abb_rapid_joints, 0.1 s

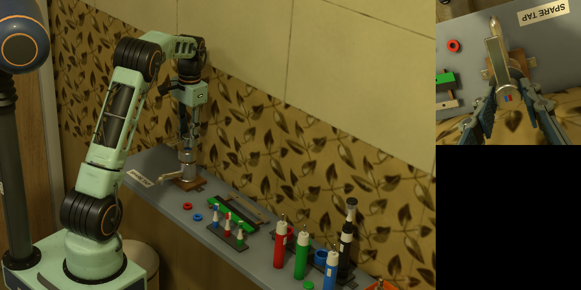R joints -16 30 9 82 -4 69 30, 534 203 157, -1 0 -100, 10 100 0, 35. Torso joints 286. Base. Camera -740 -1078 1181, 64 58 -50, 69 -73 3
MoveAbsJ [-15.6,30.1,8.8,82.1,-4.2,68.6,30.4], vmax, fine, tool0;
g_MoveTo 35.0;
Set_torso [286.3];
Set_base [0.0,0.0,0.0];

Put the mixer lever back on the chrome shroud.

MoveAbsJ [-15.7,30.5,8.8,82.8,-4.3,67.6,30.5], vmax, fine, tool0;
g_MoveTo 21.9;
